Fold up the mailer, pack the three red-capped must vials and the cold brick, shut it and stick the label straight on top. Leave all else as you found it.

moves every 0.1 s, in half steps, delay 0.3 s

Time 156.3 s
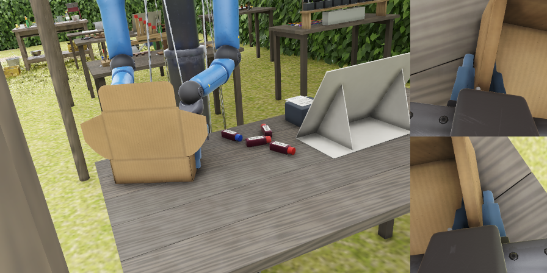C523 R420631506496592462401500511013e411567606 L479631499495592461401500511014e514567594

L500496504492500501500
hold
L500500500
hold
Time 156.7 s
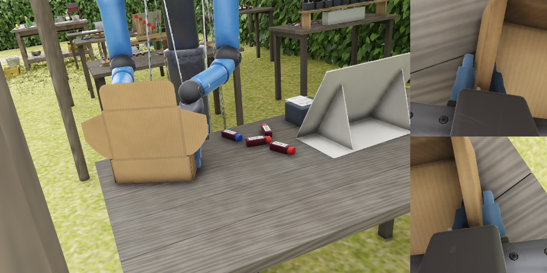C523 R420631506496592460401500510013e411568608 L479631500496592461401500510021e515568595

hold
R500496500 L502496500
R500460502506500501500 L502460502506500499500
R500418502512500499500 L502420504512500499500
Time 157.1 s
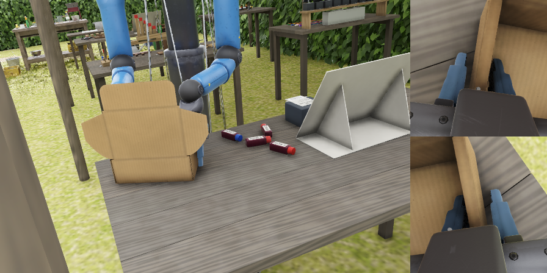C523 R420630506496591459401500511031e411567608 L479630500495591458401500511031e515567596

R502398502514500498500 L500400504514500498500
R502404504514500498500 L500404504514500498500
R500442504510500499500 L500440502510500499500
R498480500 L500480500
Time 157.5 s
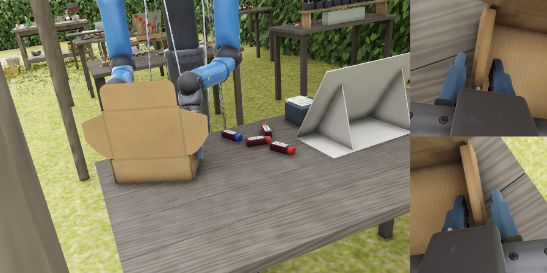C523 R420619506496593464401500511031e411567606 L479619501496593464401500511031e514567594

hold
hold
hold
hold
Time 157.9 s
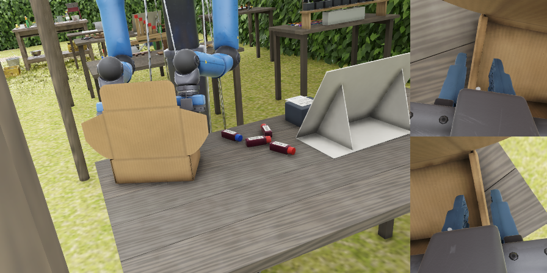C523 R420608507497595469401500511031e412567603 L479608501497595469401500511031e513567591

R500498502
hold
R500500502
hold
hold
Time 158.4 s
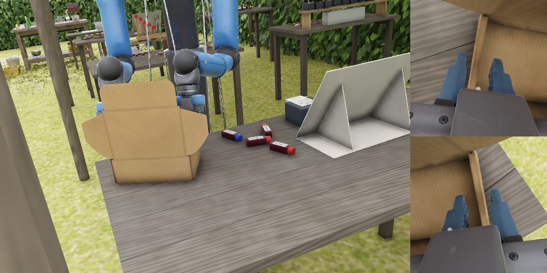C523 R420608507497595469401500511031e412567603 L479608501497595469401500511031e513567591

hold
B496494502
B491484506
B485475510
B481469512
B480467512
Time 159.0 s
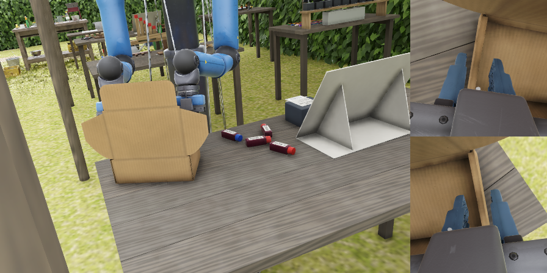C523 R420608507497595470401500510031e409567605 L479609502496595469401499510031e511567593

B482470511
B487478509
B494490505
hold
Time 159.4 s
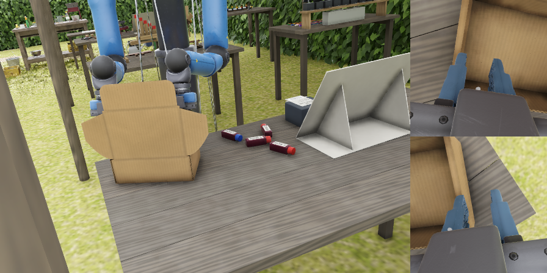C523 R411608516498595469400500507031e397567612 L470608513498595469400500507031e499567605

hold
hold
hold
hold
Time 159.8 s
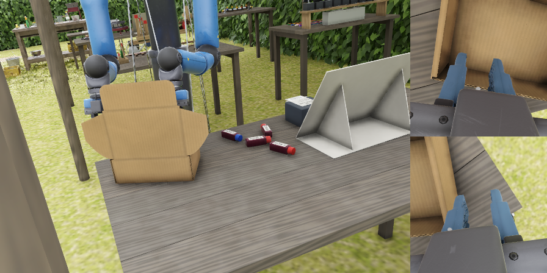C523 R408608518499595469400500505031e395567614 L467608515498595469400500505031e497567607

hold
hold
hold
hold
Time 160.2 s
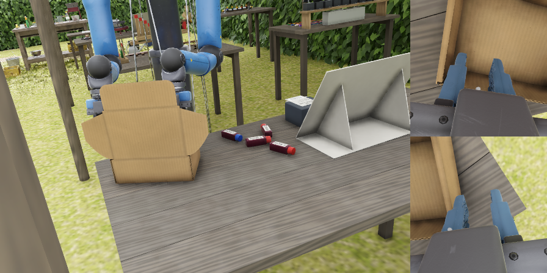C523 R409608518499595469400500505031e395567613 L468608515498595469400500505031e497567607

L508498503
L542486525502500500500
L577474549504502498500
L596470559506502499500
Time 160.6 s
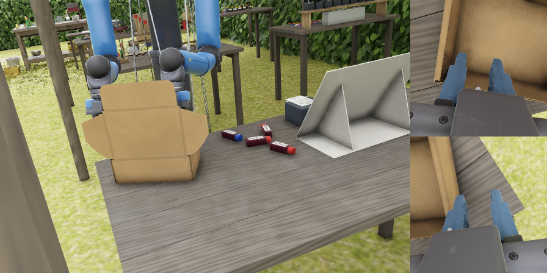C523 R409608518498595469400500505031e395567613 L468608515498595469400500505031e497567607

L602474559506502499500
L602482559506502499500
L602490559506502499500
L602494559506502499500
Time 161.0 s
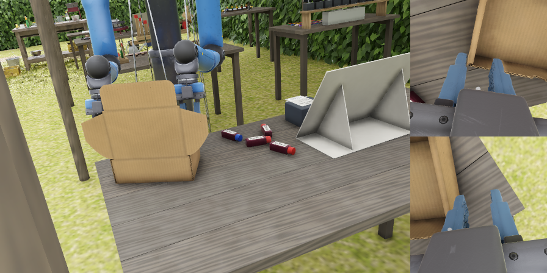C523 R409608518499595469400500505031e395567613 L485603525498596472400500506031e501567619

L602498559508502499500
L602500559506502497500
L602500561506502497540
L604500562506500497540
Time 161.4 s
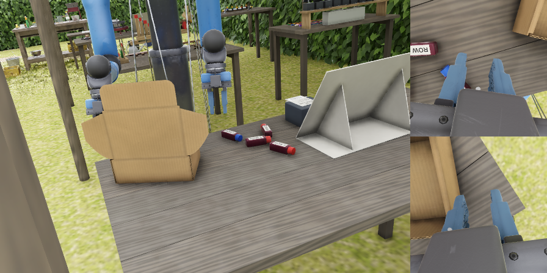C523 R409608518499595469400500505031e395567613 L507601538497597476400499508031e499567629

L602502557506500499540
L572502542506502499540
L530500517504502498540
L508500503502500498527
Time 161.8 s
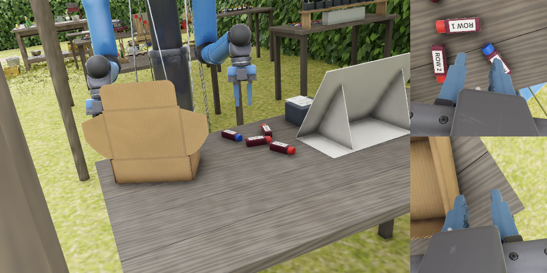C523 R409608518499595469400500505031e395567614 L529601551498598480400500509045e493566629

hold
hold
hold
hold
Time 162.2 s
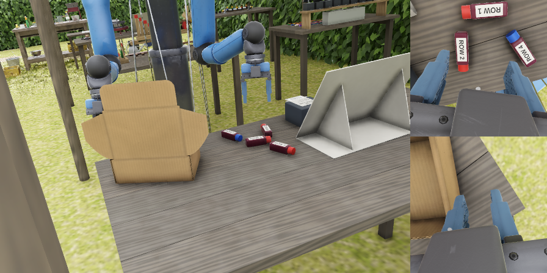C523 R409608518499595469400500505031e395567613 L536601555498598482401500510085e492566627

hold
L513538509510490499466
L526576521520480500500
L529590525524478501500
L528590523524478499500
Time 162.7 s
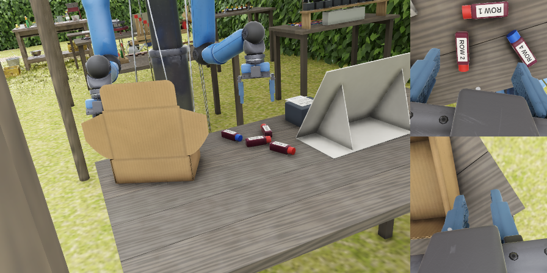C523 R409608518499595469400500505031e395567613 L536602555499599483400500509094e493566627

L521584514516484498500
L511574509508492499463
L506558505504496500500
L502540502
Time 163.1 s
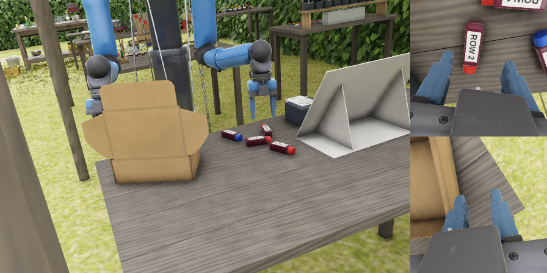C523 R409608518499595469400500505031e395567613 L542622560500600501400500493060e495567624

L500520500
hold
hold
L498508502500500500497
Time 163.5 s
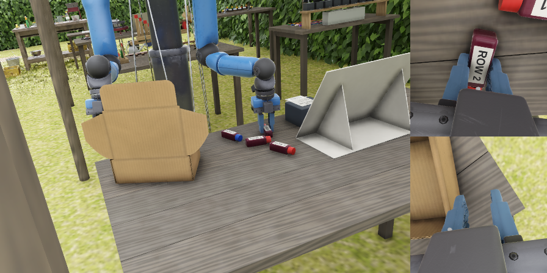C523 R409608518499595469400500505031e395567613 L543632561500600503400500490026e496567622

L498500502500500500497
L490462497500502500497
L481418490500502500497
L462402480500502500500
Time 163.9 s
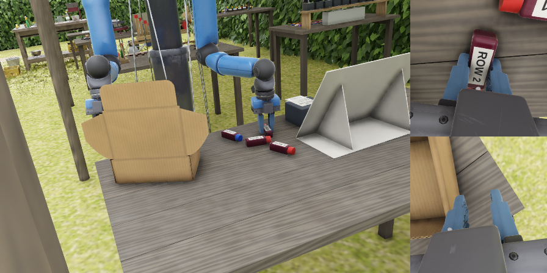C523 R409608518499595469400500505031e395567614 L543632561500600503401501490026e496567623

L443412470500504500500
L426432458496506500500
L415452451492506499500
L407472446494506501500
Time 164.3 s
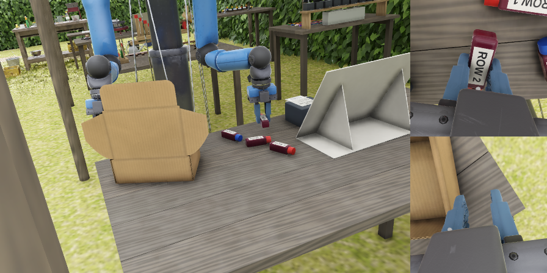C523 R409608518498595469400500505031e395567613 L537616557501600503400501491026e496567624

L403486445498506502500
L401494445498506502500
L399498445498506504500
L399500445498506504500
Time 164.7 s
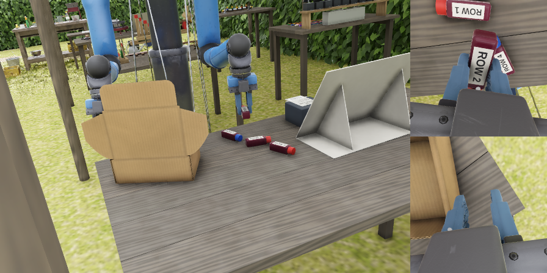C523 R409608518498595469400500505031e395567613 L519607547502600499400502496026e500567622

L401500445500506502500
L401498445502506502500
L401498445502506502500
L401500445502506502500
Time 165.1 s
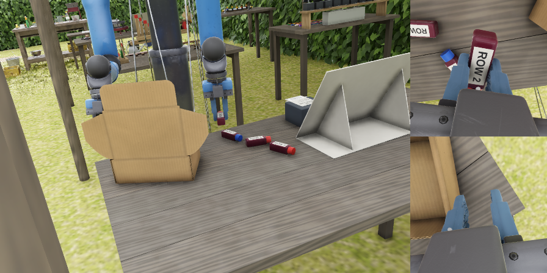C523 R409608518498595469400500505031e395567613 L497607535501600498400501500026e500567612

L401498447502506500500
L401498447502506500500
L399498445500506502500
L401498445498506502500
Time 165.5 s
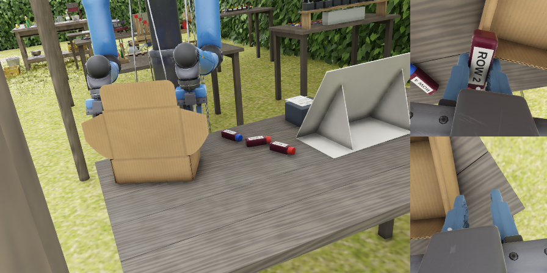C523 R409608518498595469400500505031e395567613 L476607523501600500400501505026e495565596

L409498450498506502500
L443498470
L481498490
hold
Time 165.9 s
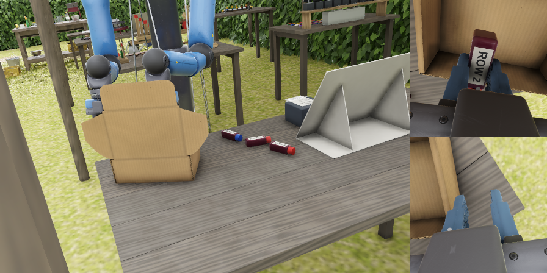C523 R409608518498595469400500505031e395567613 L455607511501600500400501509026e485560582

L502498500
L500508500
L500550500
L500592500
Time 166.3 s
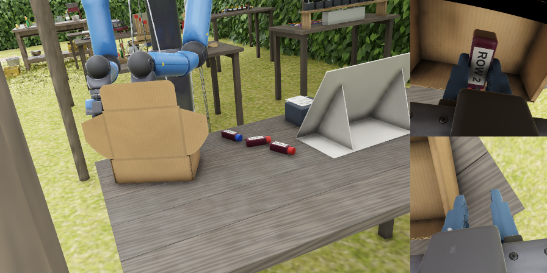C523 R409608518499595469400500505031e395567613 L450607509500600500400500510026e484559580

L500598500
L502582500
L502558500
L500538502500502500508
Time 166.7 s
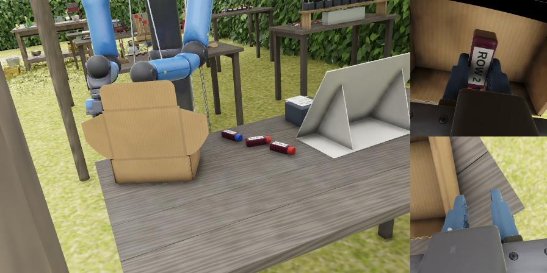C523 R409608518499595469400500505031e395567614 L450621509500600500400500510026e484559581

L500518502
L500508502
hold
hold
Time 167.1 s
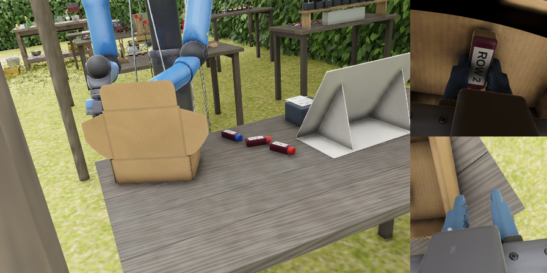C523 R409608518498595469400500505031e395567613 L450632508500600500401500511026e484558579

hold
hold
hold
hold
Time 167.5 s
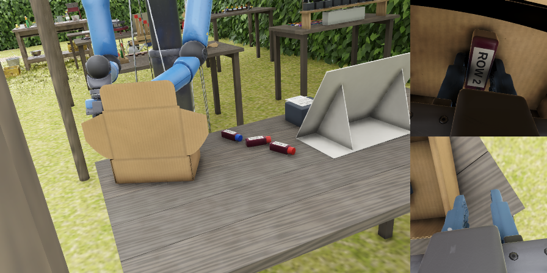C523 R409608518499595469400500505031e395567614 L450633509500600500401500511034e484558579

hold
L500456500
L500412500
L500396500
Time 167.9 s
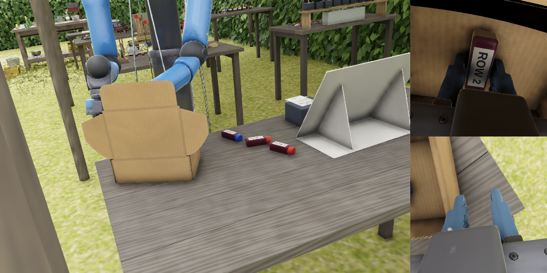C523 R409608518499595469400500505031e395567613 L450633509500600500401500511034e484558579

L508404505500502500500
L548440517500518500500
L593480532500538500500
L616498541500546500500
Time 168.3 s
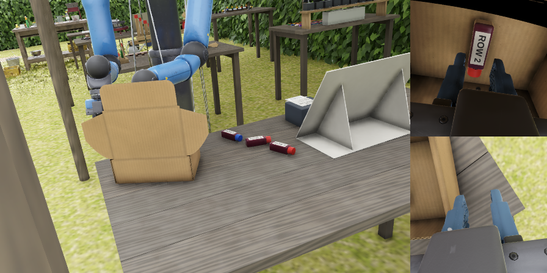C523 R409608518499595469400500505031e395567613 L450615509500600500401500511034e485559581

L620500543500548498500
L618500543500548498500
L614500542502548498526
L614500542502548498500
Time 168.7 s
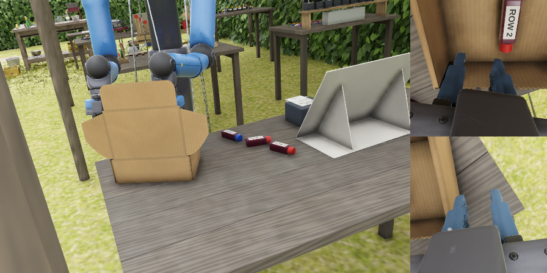C523 R409608518499595469400500505031e395567613 L470610515500600499407500537034e494564593

L616500543500548498500
L618500543500546498500
L618500541500546498500
L616504541500548498500
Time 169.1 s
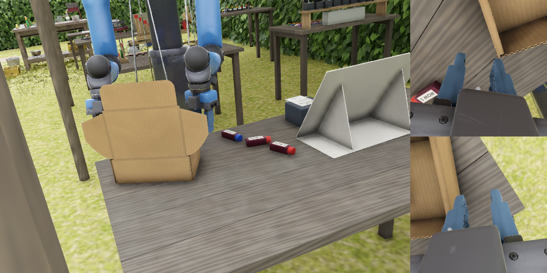C523 R409608518499595469400500505031e395567614 L495610525500600500427500568043e500567604

L616508541500548498500
L616514543500548498500
L609518538500544498500
L568512523500528498500
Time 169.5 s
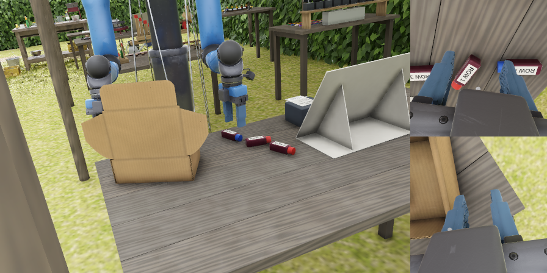C523 R409608518499595469400500505031e395567614 L520611534500600500455500589060e502567610

L525504509
hold
hold
hold
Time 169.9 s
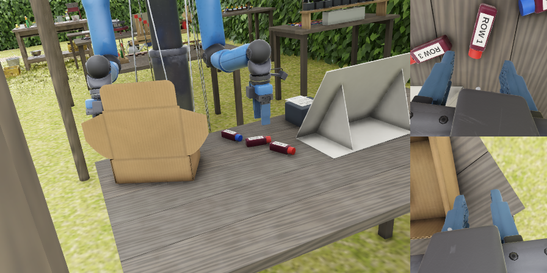C523 R409608518499595469400500505031e395567614 L538613540500600499479500598060e503567611

hold
L486534497500506500500
L473568493502510500500
L476576495502508500500
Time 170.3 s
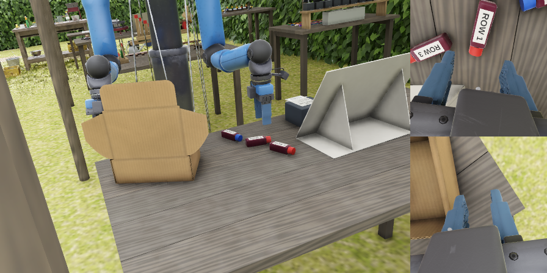C523 R409608518499595469400500505031e395567613 L538613540500600500479500598060e503567611

L486566498500504500463
L494552499
L498538500
L500520500
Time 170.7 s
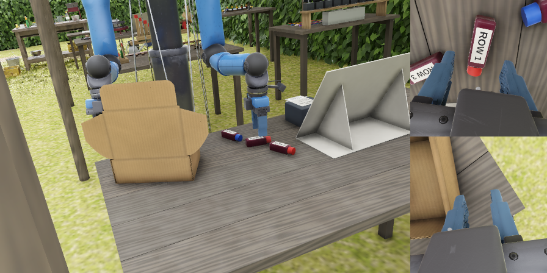C523 R409608518499595469400500505031e395567613 L534627539500600501484499599060e502567612

hold
hold
hold
hold
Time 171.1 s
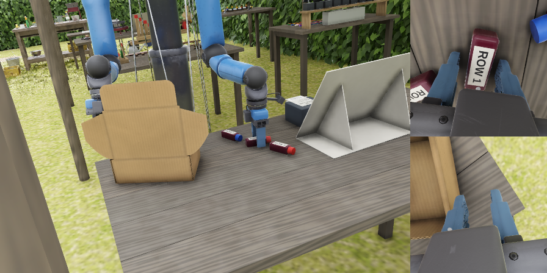C523 R409608518498595469400500505031e395567613 L534634539500600501485500599033e502567612

hold
L494452497500496500500
L487408495500490500500
L467398486500476500500
L446410478500464500500
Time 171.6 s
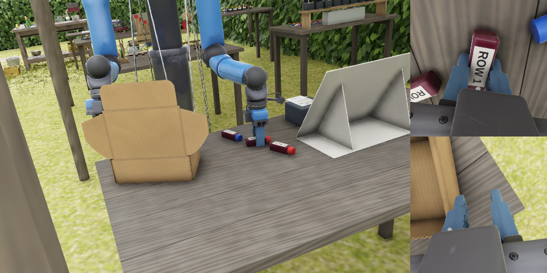C523 R409608518499595469400500505031e395567613 L534633539500600501484499599026e502567612

L427430468500456500500
L412454462500450502500
L402476457500448502500
L398490457500450502500
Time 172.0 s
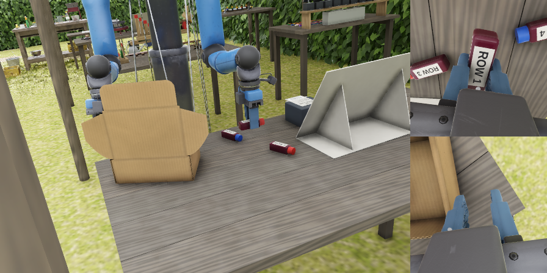C523 R409608518498595469400500505031e395567613 L525612535501600500465500593026e502567610

L398498457500452502500
L396500457500450500500
L396498455500450500500
L396498455500452502500
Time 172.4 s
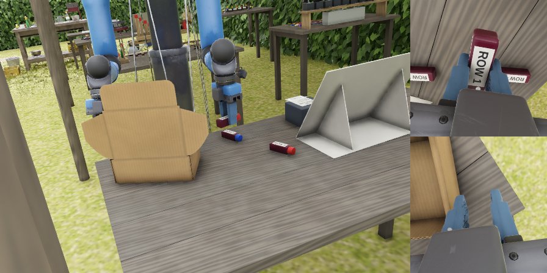C523 R409608518498595469400500505031e395567613 L504608526500600500433500574026e501567603

L396500457500452502500
L398500457500450502500
L398498457500450502500
L404498459500456502500
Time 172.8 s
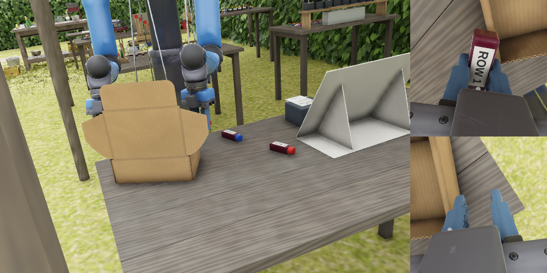C523 R409608518498595469400500505031e395567613 L482608517501600500411500545026e495564592

L439498473498472502500
hold
hold
hold
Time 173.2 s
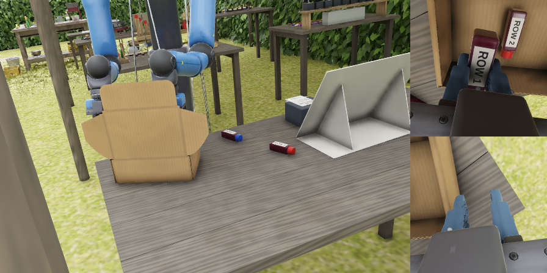C523 R409608518498595469400500505031e395567613 L461608508500600501401500512026e488560582

hold
hold
L498546500
L498592500
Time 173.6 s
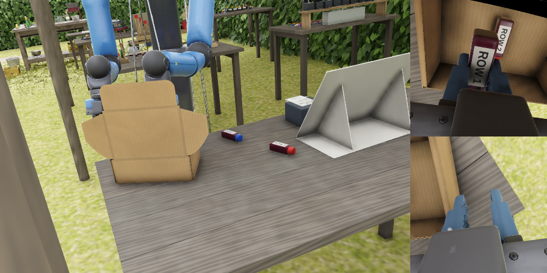C523 R409608518498595469400500505031e395567613 L460608508500600500401500510026e488560582

L502600502
L502582500
L500560500500500500500
L500540500500500500509
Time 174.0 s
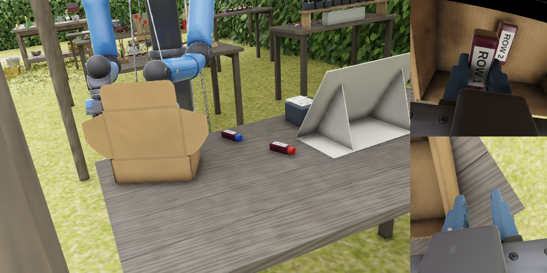C523 R409608518499595469400500505031e395567614 L460620508500600500401500510026e488560582

L500520502
L500506502
hold
hold
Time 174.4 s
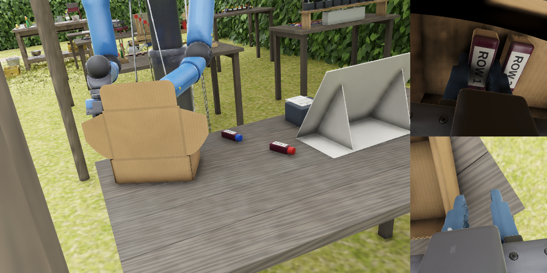C523 R409608518498595469400500505031e395567613 L460633508500600500401500510026e488560581

hold
hold
hold
L500456500
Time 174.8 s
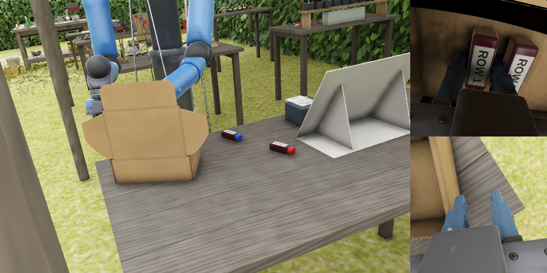C523 R409608518499595469400500505031e395567613 L460633508500600500401500510035e488560581

L500412500
L500396500
L508404503500498500500
L549440509500486500500
L593478518502472498500
